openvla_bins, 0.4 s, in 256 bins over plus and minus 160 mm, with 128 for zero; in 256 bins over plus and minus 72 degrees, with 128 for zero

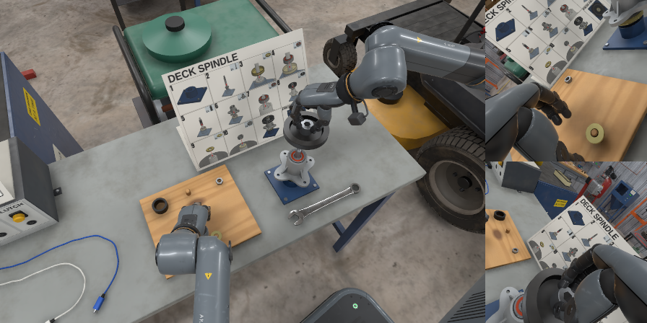R 155 -88 749, -2 55 83, -85 -45 28, 18, tips 17 30 123, 25 63 124, 6 66 124, -13 42 57. L -101 176 792, 2 50 86, 3 86 -50, 55, tips 17 -11 124, 27 -82 125, 6 -82 125, -13 -40 67. Base. Camera 822, -1 -52 -85

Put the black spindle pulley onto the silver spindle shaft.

116 149 120 128 127 126 10 128 128 128 128 128 128 128 128 128 128 128 128 128 128 128 128 128 128 144 128 128 128 128 128 128 128 128 128 128 128 128 128 128 128
